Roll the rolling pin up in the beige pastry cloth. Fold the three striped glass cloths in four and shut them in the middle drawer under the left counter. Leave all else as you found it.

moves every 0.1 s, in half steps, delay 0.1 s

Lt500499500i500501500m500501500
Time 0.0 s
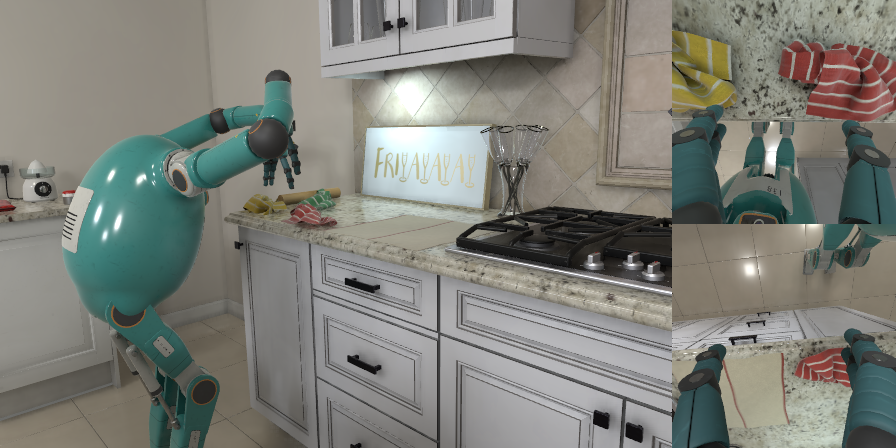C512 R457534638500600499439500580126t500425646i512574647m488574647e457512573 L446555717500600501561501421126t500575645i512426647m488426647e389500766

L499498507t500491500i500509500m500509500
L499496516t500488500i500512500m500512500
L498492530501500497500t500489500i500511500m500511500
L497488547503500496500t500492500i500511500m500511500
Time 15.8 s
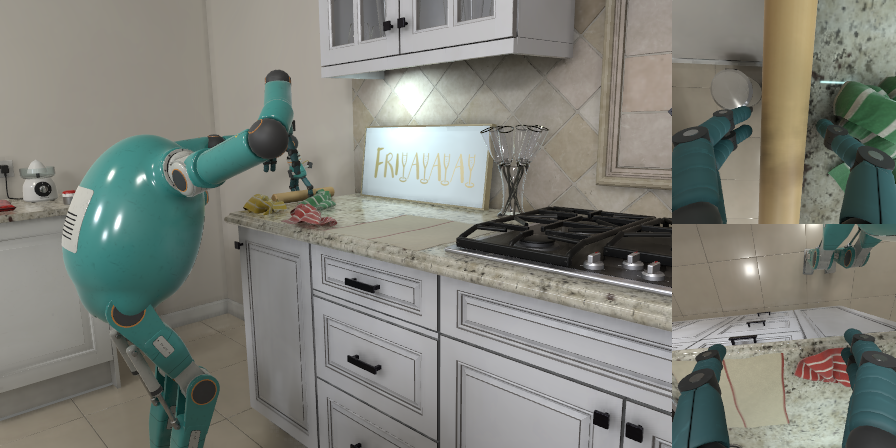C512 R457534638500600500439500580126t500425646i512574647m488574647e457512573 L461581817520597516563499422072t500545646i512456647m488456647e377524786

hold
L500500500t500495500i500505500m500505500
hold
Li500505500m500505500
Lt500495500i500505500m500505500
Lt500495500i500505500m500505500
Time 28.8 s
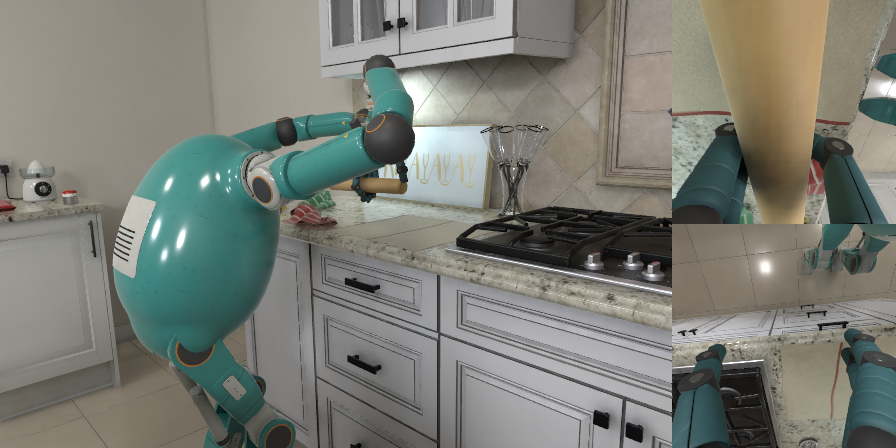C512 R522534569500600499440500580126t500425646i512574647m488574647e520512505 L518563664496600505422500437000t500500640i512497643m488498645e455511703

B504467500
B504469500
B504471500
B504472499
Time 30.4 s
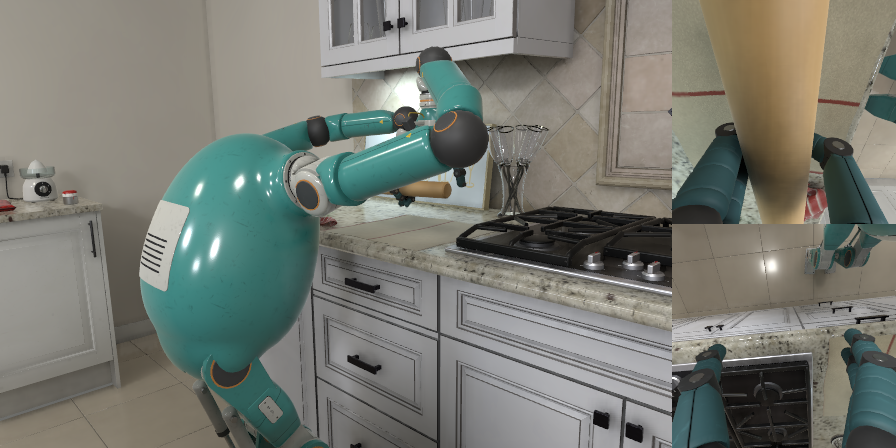C512 R547534543500600500440500580126t500425646i512574647m488574647e546513478 L543563638496600505422500437000t500500640i512497643m488498645e481511676

hold
hold
hold
L500506500
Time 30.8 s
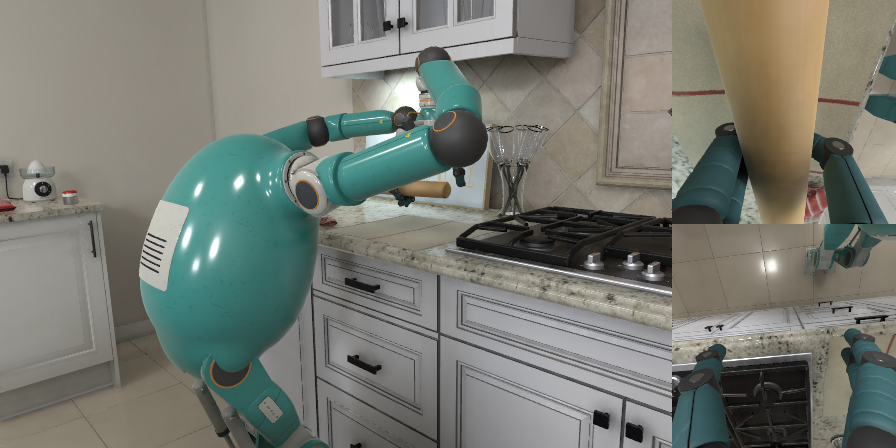C512 R547534544500600499440500580126t500425646i512574647m488574647e546513478 L542563639496600505422500437000t500500640i512497643m488498645e481511676

L501516502
L499528503499500498500
L501534502
L501536502497500499500
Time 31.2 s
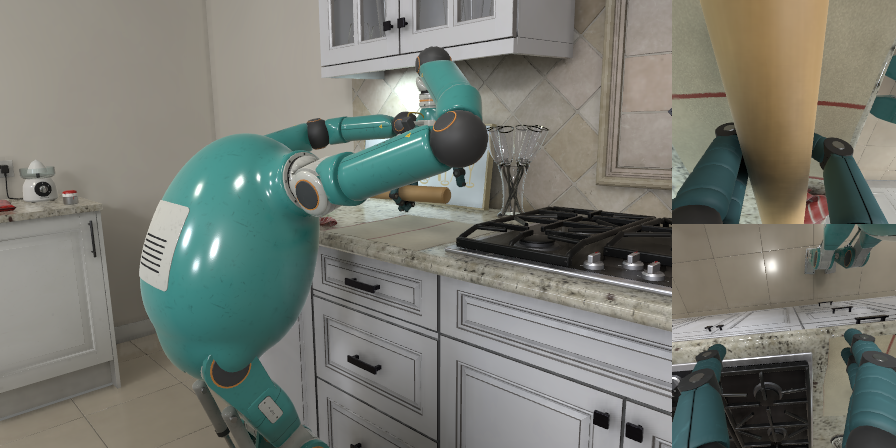C512 R547534544500600499440500580126t500425646i512574647m488574647e546513478 L542568639497600505422500437000t500500640i512497643m488498645e481513677

L501536502496500497500
L499536503
L499536503499500498500
L501530502497500499500
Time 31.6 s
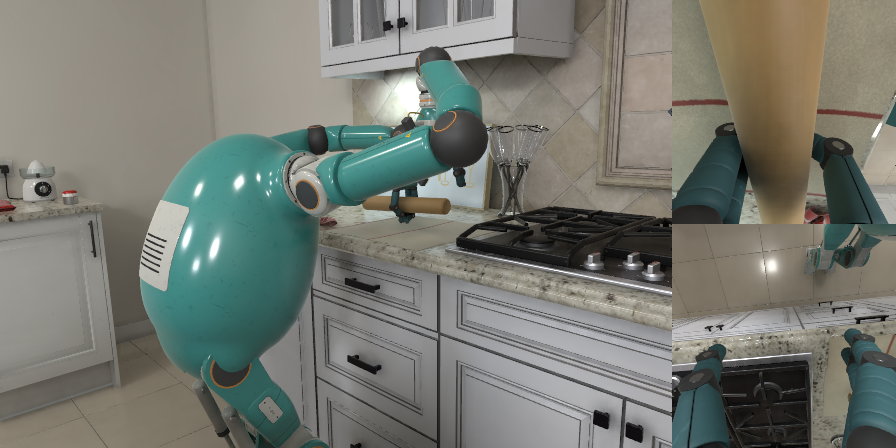C512 R547534544500600499440500580126t500425646i512574647m488574647e546513478 L543575639498600503422500437000t500500640i512497643m488498645e481518679

L501520502
L500508500
hold
hold
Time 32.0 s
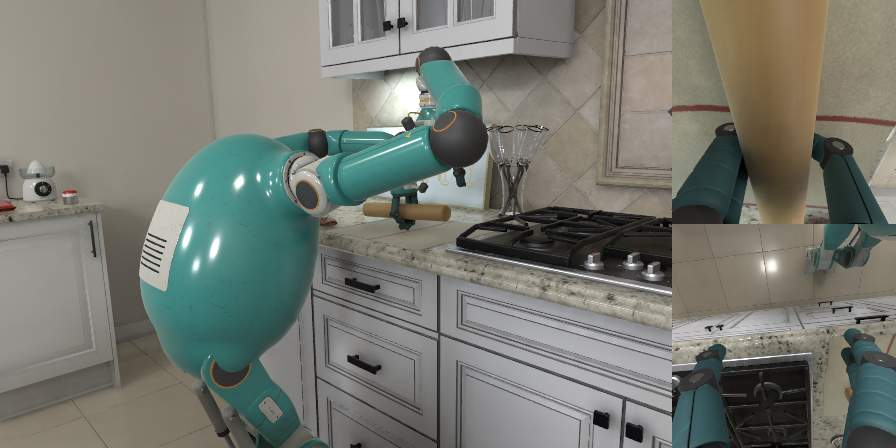C512 R547534544500600499440500580126t500425646i512574647m488574647e546513478 L543580640498600502422500437000t500500640i512497643m488498645e481521680

L500498500
L500500500t500487492i500511495m500509496
Lt500495498i500504499m500503499
Lt500501500i500499500m500499500
Lt500502500i500498500m500498500
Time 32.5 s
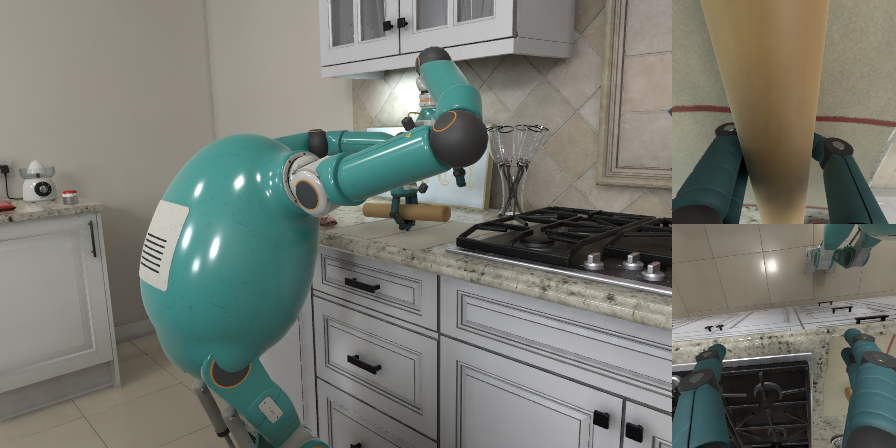C512 R547534544500600499440500580126t500425646i512574647m488574647e546513478 L543580640498600502422500437000t500501641i512497644m488497646e481521680

Lt500503499i500497499m500497499
Lt500503499i500497499m500496499
Lt500517503i500485501m500483500
Lt500529504i500476502m500471500
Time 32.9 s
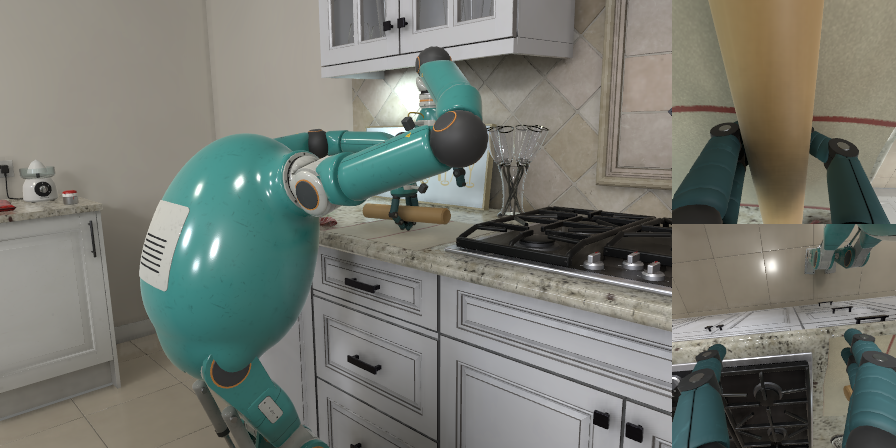C512 R547534544500600499440500580126t500425646i512574647m488574647e546513478 L543580640498600502422500437000t500506641i512492644m488493645e481521680

Lt500541502i500464501m500462499
Lt500540498i500463498m500465497
Lt500528497i500475498m500484499
Lt500502500i500496500m500500501
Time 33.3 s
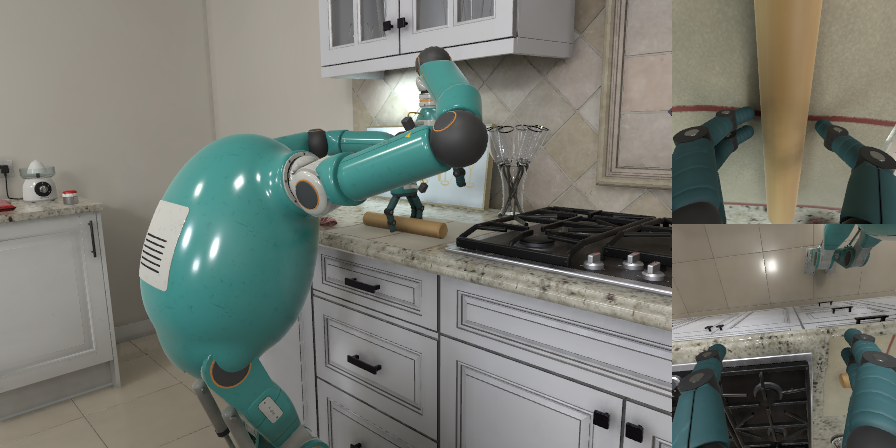C512 R547534543500600499440500580126t500425646i512574647m488574647e546512478 L543580639498600502422500437077t500549644i512455645m488454645e481521680

Lt500489502i500508502m500508502
Lt500487503m500507502
Lt500492501i500507501
hold
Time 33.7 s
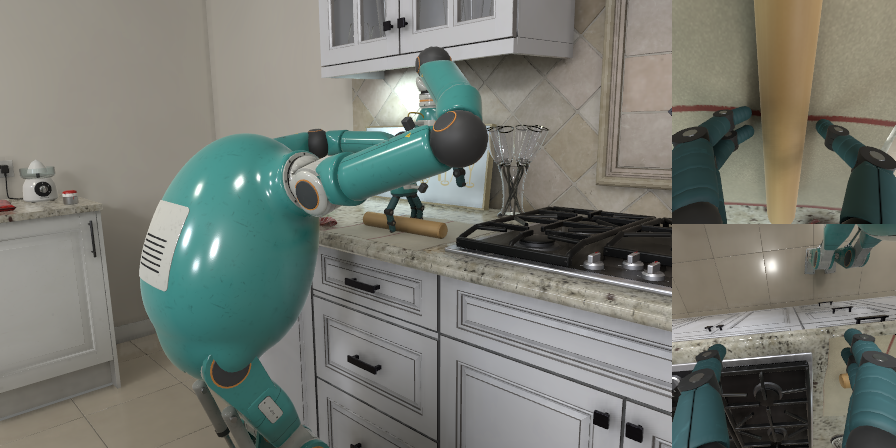C512 R547534543500600499440500580126t500425646i512574647m488574647e546513478 L543580639498600502422500437068t500543645i512458646m488459646e481521680

hold
Lt500499500
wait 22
Rt500508500i500492500m500492500 L500484500
Rt500512500i500488500m500488500 L500466500499500498500
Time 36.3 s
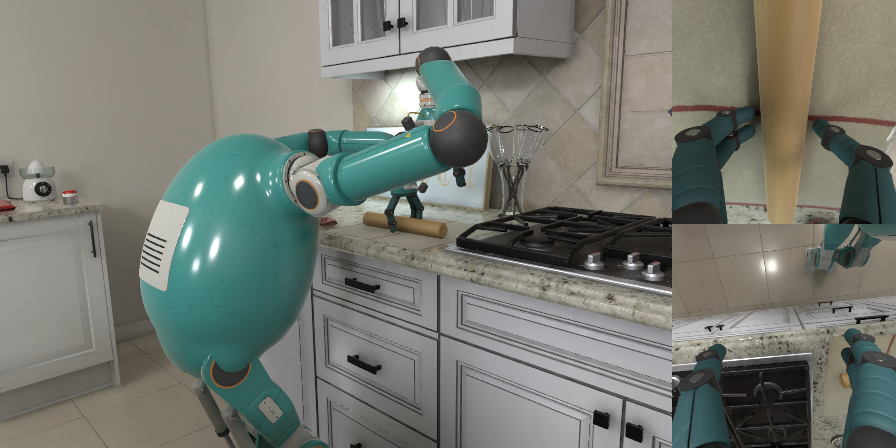C512 R547534543500600499440500580126t500425646i512574647m488574647e546513478 L543580640498600502422500437064t500541645i512460646m488460647e481521680

Rt500511500i500489500m500489500 L498448501498498496500
Rt500509499i500490499m500490499 L496438502496498497500
Rt500507500i500489500m500489500 L490448503
Rt500506500i500489500m500489500 L480466501
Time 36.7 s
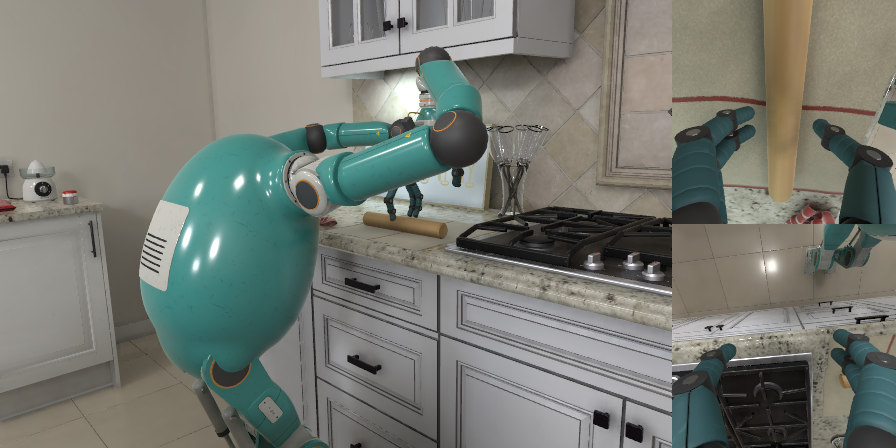C512 R547534543500600499440500580105t500438646i512560647m488560647e546512478 L542570640500600501423500437064t500541645i512460646m488460647e479516680

Rt500506500i500488500m500488500 L457478505
Rt500507500i500489500m500489500 L432484509
Rt500507500i500489500m500489500 L416488513
Rt500508500i500488500m500488500 L412494513e437490547
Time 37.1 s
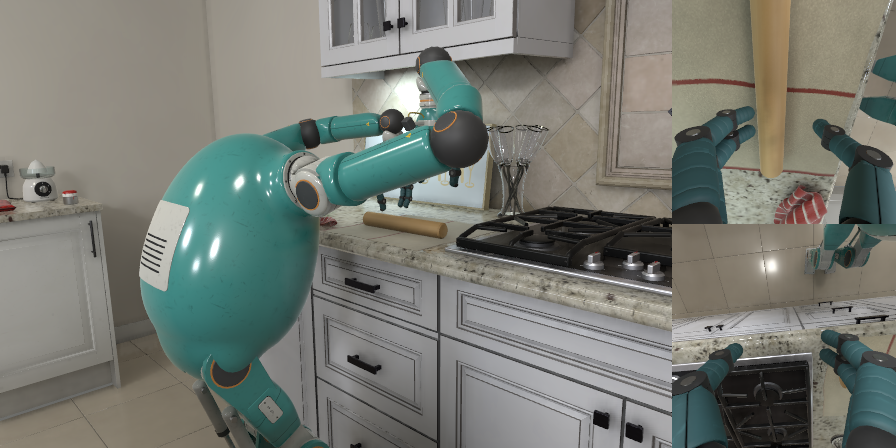C512 R547534543500600500440500580084t500446646i512547647m488547647e546513478 L533564641500600500423500437064t500541645i512460646m488460647e473513686

Rt500508500i500488500m500488500 L418502512e440492541
Rt500509500i500488500m500488500 L426508510e445494533
Rt500509500i500495500m500495500 L433518510e449504532
Rt500509500i500495500m500495500 L440524511
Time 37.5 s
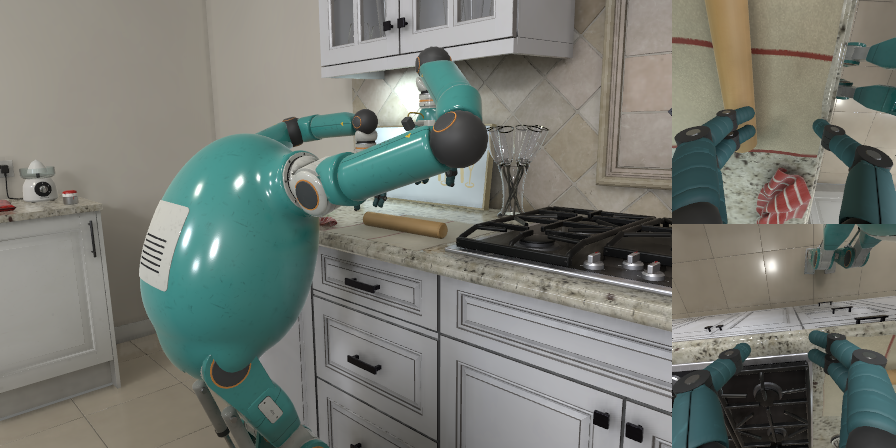C512 R547534544500600500440500580064t500454646i512535647m488535647e546513478 L517564643500600500423501437064t500541645i512460646m488460647e460511695

Rt500512500 L457526509
Rt500502499i500497499m500497499 L473518505
Rt500511498i500490498m500490498 L486510503
Rt500502500i500499500m500499500
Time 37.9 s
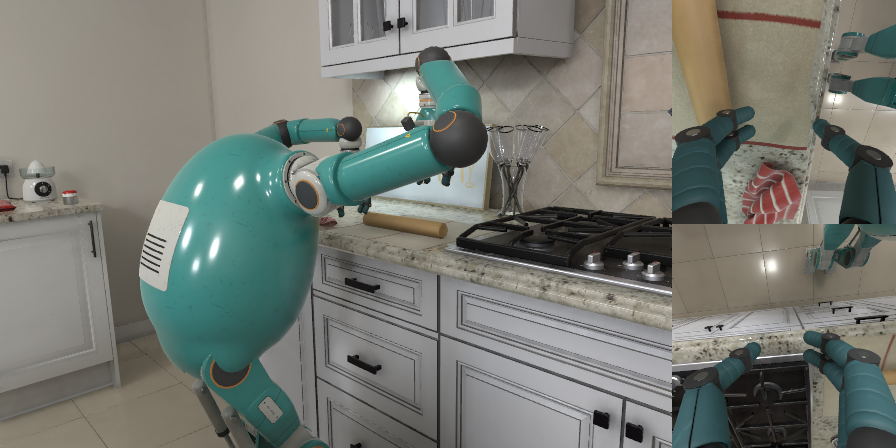C512 R547534544500600500440500580046t500466646i512529647m488529647e546513478 L506569646500600500423500437064t500541645i512460646m488460647e452513699

Rt500511498i500494499m500494499 L500500500
Rt500501501i500504501m500504501
hold
hold
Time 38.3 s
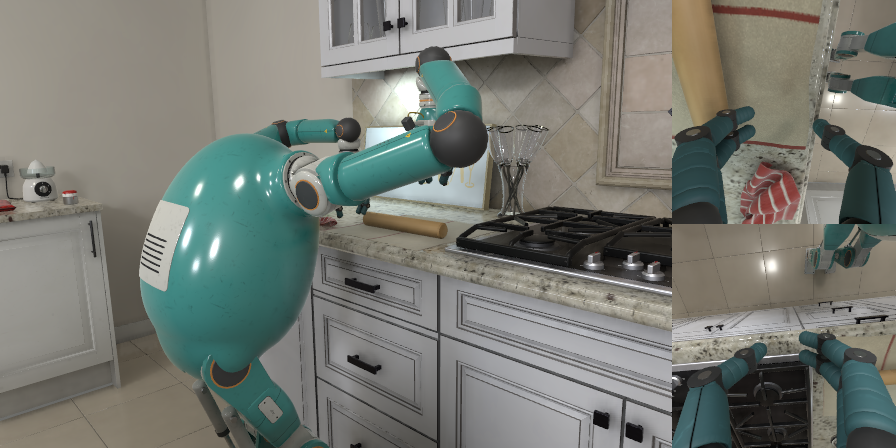C512 R547534543500600500440500580034t500473644i512524646m488524646e546513478 L505569646500600500423500437064t500541645i512460646m488460647e452513699

R502504504501498502500
R506508506504494503500
R507510510504492503500e511516503
R507514514506488503500
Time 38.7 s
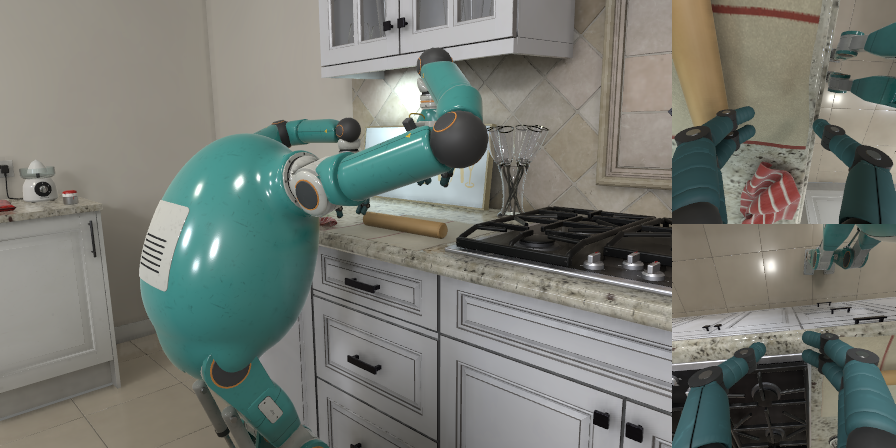C512 R547535544499600501438499579040t500471646i512528647m488528647e547513478 L505569646500600500423500437064t500541645i512460646m488460647e452513699

R510518519506486503500e513518507
R512522523507484505500e516524509
R511522530510480506500e519524515
R512526535510476506500e522528516
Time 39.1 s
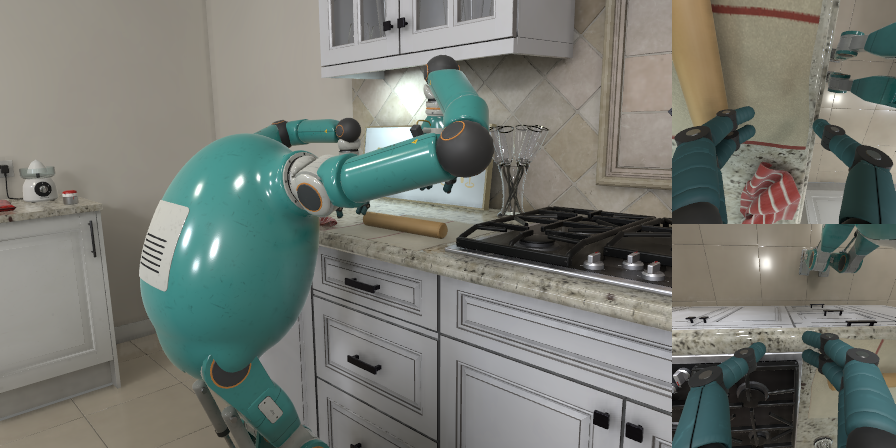C512 R549539548495600505431493572040t500471646i512528647m488528647e550518480 L505569646500600500423500437064t500541645i512460646m488460647e452513699

R510530540509472504500e525528521
R509530547511468503500e530532532
R506532554511466503500e530528536
R501530558510464502500e530520539
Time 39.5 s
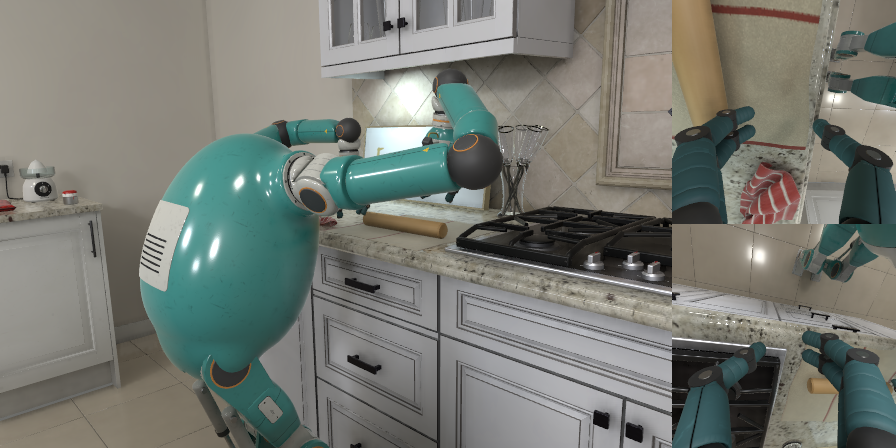C512 R551544555490599510420486558040t500471646i512528647m488528647e555524485 L505569646500600500423500437064t500541645i512460646m488460647e452513699

R496532561510460502500e530520543
R493530565509458500500e530516548
R490530566508458498500e528508553
R485532567507456496500e526502558
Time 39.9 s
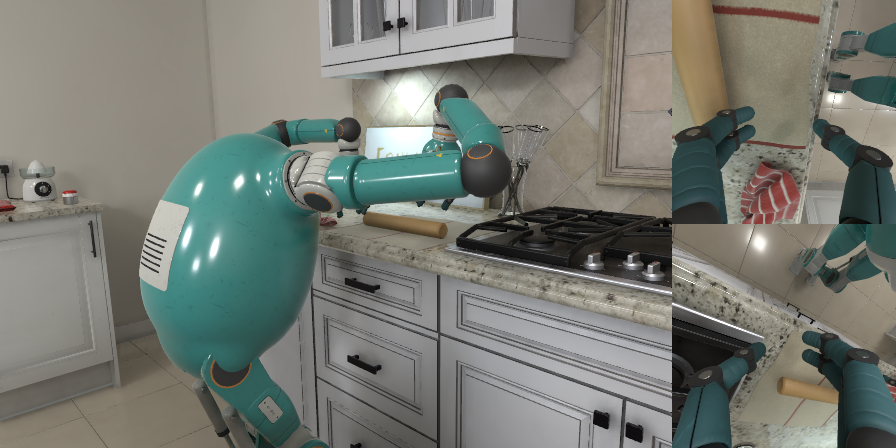C512 R552551568485598513407481532040t500471646i512528647m488528647e562528495 L505569646500600500423500437064t500541645i512460646m488460647e452513699

R482528564506456494500e524498558
R478526561503456492500e522490563
R477526560502456490500e518482560
R477526555502456490500e515482558
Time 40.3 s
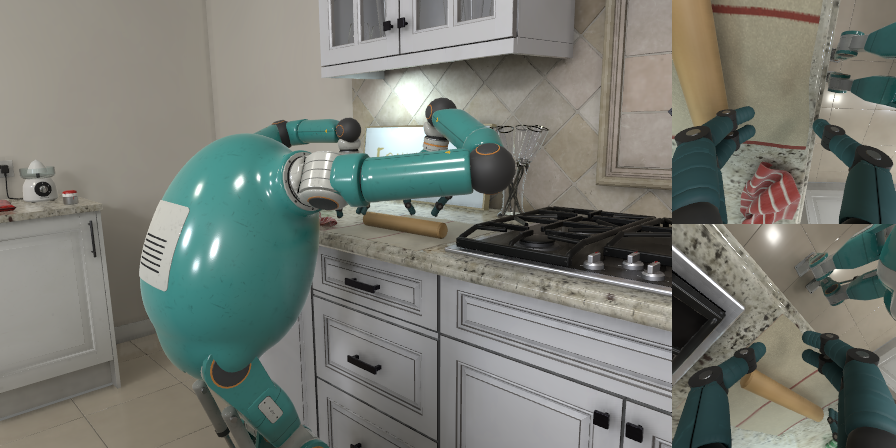C512 R548558584484598511401485495040t500471646i512528647m488528647e568528509 L505569646500600500423500437064t500541645i512460646m488460647e452513699

R478524548500458491500e511480555
R479522543499460489500e507474553
R482520534498464488500e504474550
R484518529498468488500e501474545
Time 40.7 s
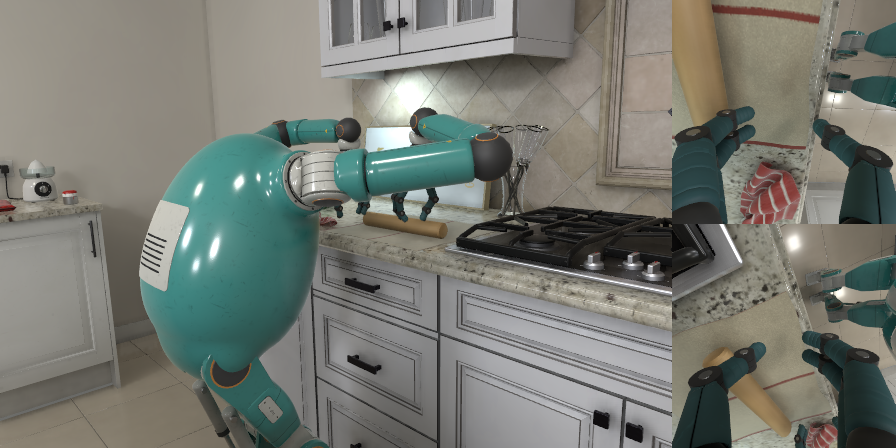C512 R543564595488599506407491464040t500471646i512528647m488528647e570523522 L505569646500600500423500437064t500541645i512460646m488460647e452513699

R486516525499472489500e498474539
R491514521497476490500e499478532
R494512514496478493500e497480529
R495508512499484494500e497484520
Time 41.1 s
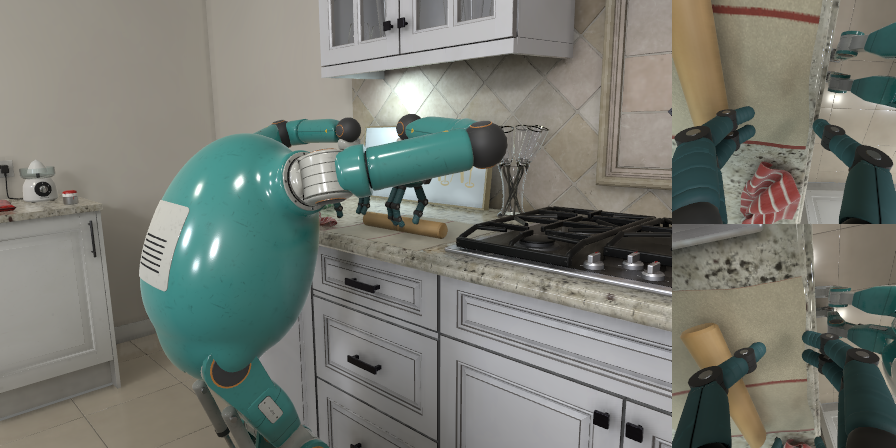C512 R541568600496600502417498445040t500471646i512528647m488528647e570517531 L505569646500600500423500437064t500541645i512460646m488460647e452513699

R497506508499488494500e498486513
hold
R498502501499498498500
hold
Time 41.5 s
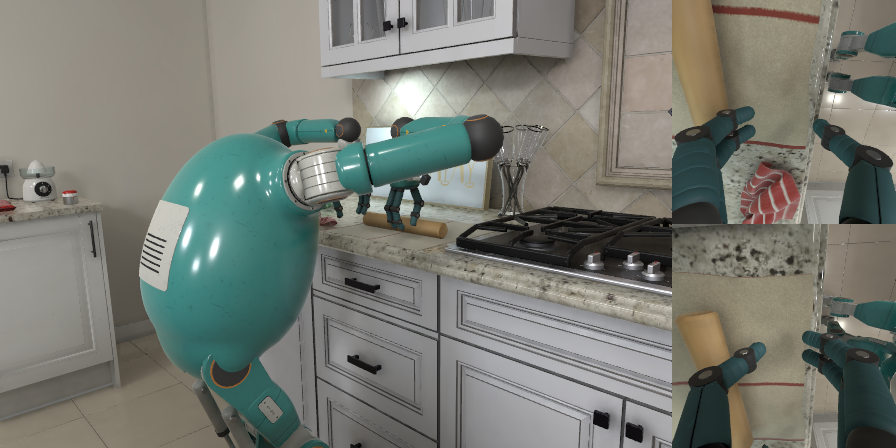C512 R540569602500600500422500437040t500471646i512528647m488528647e570515534 L505569646500600500423500437064t500541645i512460646m488460647e452513699

hold
R500504500 L500506500t500498500i500502500m500502500
R500512500 L499512498500498500500t500490500i500510500m500510500
R500520500 L497520499t500498500i500501500m500501500
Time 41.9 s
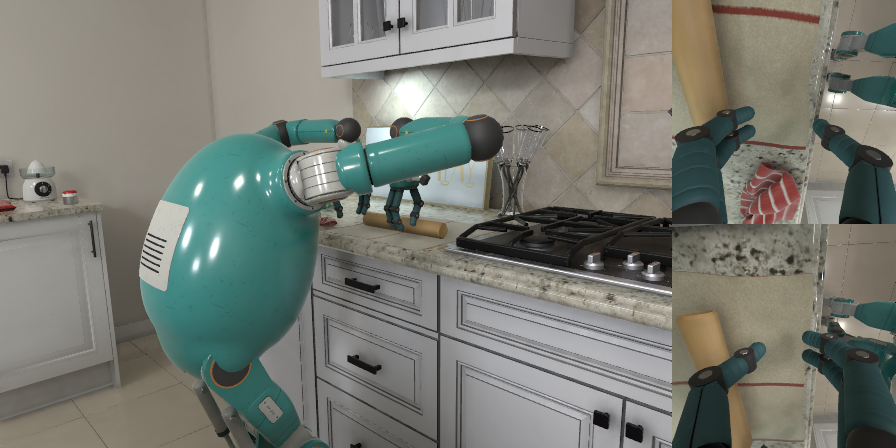C512 R540570602500600500423500437040t500471646i512528647m488528647e570515534 L505570646500600500423500437063t500541645i512460646m488460647e452513699

R500522500501500502500 L497524499500498500500t500492499i500506499m500506499
R497524499 L497528499t500497500i500503500m500503500
R499526498 L499526498500498500500t500496500i500505500m500505500
R497526499 L499526498t500496501i500504501m500505501
